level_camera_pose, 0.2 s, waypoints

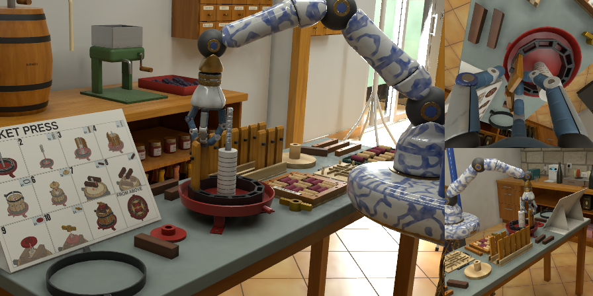R -29 385 1545, -3 100 3, 76 5 -64, 25, tips 0 -35 146, 12 7 147, -11 7 147. Base. Camera 572, 1 25 97, 100 -4 0
R493596636497600503576505436025t500500500i500500500m500500500 B500500500

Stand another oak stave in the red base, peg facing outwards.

R494590637497600502577504436025
